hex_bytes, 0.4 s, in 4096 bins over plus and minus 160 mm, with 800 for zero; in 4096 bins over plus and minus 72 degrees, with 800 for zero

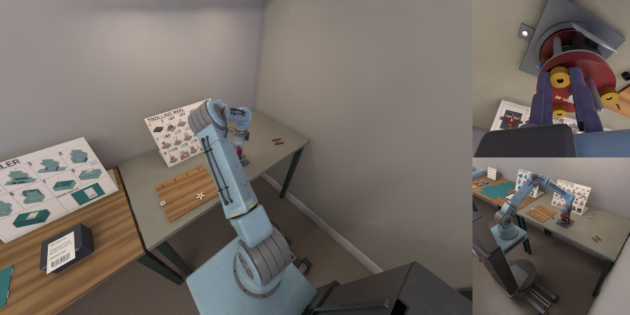R 27 595 703, 0 100 0, -20 0 -98, 18. Base. Camera 1512, 0 70 72, 100 0 0

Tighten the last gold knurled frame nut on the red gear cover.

85D82480280580BD66DA7800800800
